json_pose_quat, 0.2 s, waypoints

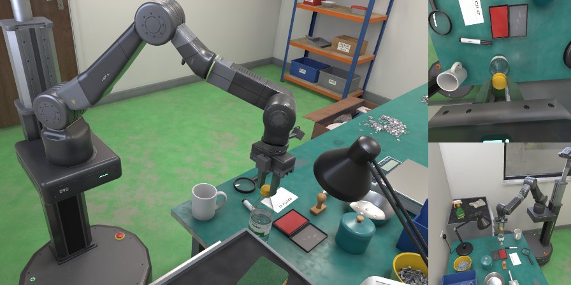R 630 322 218, 1 1 -100, 100 1 1, 32. Camera 1061 -291 792, -62 58 -52, 65 76 7
{"arm": {"position": [0.630, 0.322, 0.218], "rotation": [0.001, 0.704, 0.710, 0.005], "gripper": 0.032}}

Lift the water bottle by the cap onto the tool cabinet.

{"arm": {"position": [0.629, 0.322, 0.201], "rotation": [0.000, 0.772, 0.636, -0.001], "gripper": 0.001}}
